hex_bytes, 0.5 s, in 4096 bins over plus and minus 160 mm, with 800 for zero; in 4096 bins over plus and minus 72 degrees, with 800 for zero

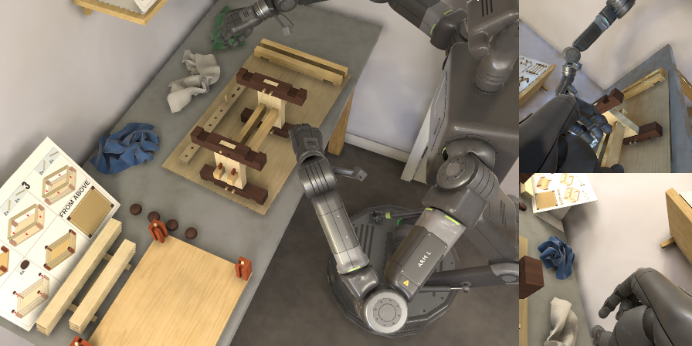R -120 965 1126, -42 90 15, -84 -32 -43, 3, tips 16 33 123, 16 58 124, 6 44 73, -10 40 66, -21 39 59. L 91 962 713, -14 90 42, -5 42 -91, 41, tips 15 -19 125, 21 -74 126, 5 -75 126, -13 -75 121, -27 -77 110. Base. Camera 1223, -3 83 55, 100 3 0

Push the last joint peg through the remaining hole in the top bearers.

83A71DB7E7CA6BD5BCE7D7F579F81D7EB87B8277FD7FF8168007FF8168058038138037F6803800800800940800800800800800800800800800800800800800800800800800800
